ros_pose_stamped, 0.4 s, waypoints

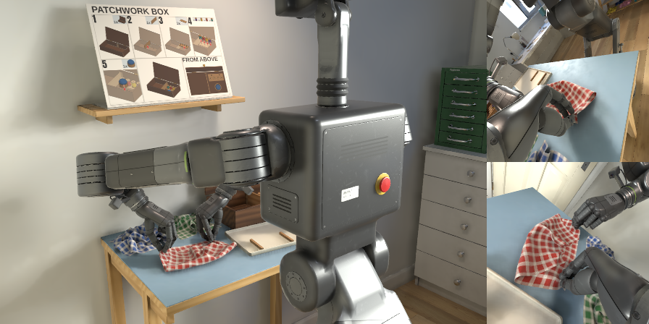R 470 32 17, 0 4 -100, 6 100 4, 0, tips 15 38 126, 24 48 125, 7 51 127, -10 40 66, -21 39 59. L 447 210 43, -2 -2 -100, 65 76 -3, 0, tips 16 -43 122, 23 -57 124, 6 -54 123, -10 -43 56, -22 -42 51. Base. Camera -632 683 604, 79 -56 -26, -58 -81 -2
right_pose: {position: {x: 0.4703, y: 0.0316, z: 0.0169}, orientation: {x: 0.030, y: 0.999, z: 0.018, w: 0.001}}
right_gripper: {position: 0.0000}
right_thumb: {thumb_x: 0.0149, thumb_y: 0.0382, thumb_z: 0.1258}
right_index: {index_x: 0.0242, index_y: 0.0483, index_z: 0.1251}
right_middle: {middle_x: 0.0067, middle_y: 0.0506, middle_z: 0.1271}
right_ring: {ring_x: -0.0096, ring_y: 0.0399, ring_z: 0.0658}
right_little: {little_x: -0.0215, little_y: 0.0391, little_z: 0.0594}
left_pose: {position: {x: 0.4471, y: 0.2098, z: 0.0427}, orientation: {x: -0.348, y: -0.937, z: 0.014, w: 0.007}}
left_gripper: {position: 0.0000}
left_thumb: {thumb_x: 0.0162, thumb_y: -0.0428, thumb_z: 0.1221}
left_index: {index_x: 0.0228, index_y: -0.0572, index_z: 0.1244}
left_middle: {middle_x: 0.0061, middle_y: -0.0544, middle_z: 0.1234}
left_ring: {ring_x: -0.0101, ring_y: -0.0428, ring_z: 0.0557}
left_little: {little_x: -0.0219, little_y: -0.0419, little_z: 0.0509}
base: {forward: 0.0000, left: 0.0000, turn_left: 0.000}

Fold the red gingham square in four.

right_pose: {position: {x: 0.4702, y: 0.0310, z: 0.0143}, orientation: {x: 0.030, y: 0.999, z: 0.018, w: 0.000}}
right_thumb: {thumb_x: 0.0169, thumb_y: 0.0613, thumb_z: 0.1167}
right_index: {index_x: 0.0212, index_y: 0.0390, index_z: 0.1209}
right_middle: {middle_x: 0.0048, middle_y: 0.0396, middle_z: 0.1199}
right_ring: {ring_x: -0.0096, ring_y: 0.0399, ring_z: 0.0619}
right_little: {little_x: -0.0204, little_y: 0.0396, little_z: 0.0556}
left_pose: {position: {x: 0.4473, y: 0.2098, z: 0.0426}, orientation: {x: -0.347, y: -0.938, z: 0.014, w: 0.007}}
left_thumb: {thumb_x: 0.0172, thumb_y: -0.0528, thumb_z: 0.1181}
left_index: {index_x: 0.0218, index_y: -0.0511, index_z: 0.1223}
left_middle: {middle_x: 0.0058, middle_y: -0.0505, middle_z: 0.1217}
left_ring: {ring_x: -0.0106, ring_y: -0.0422, ring_z: 0.0562}
left_little: {little_x: -0.0212, little_y: -0.0411, little_z: 0.0517}
base: {forward: 0.0001, left: -0.0002, turn_left: 0.000}
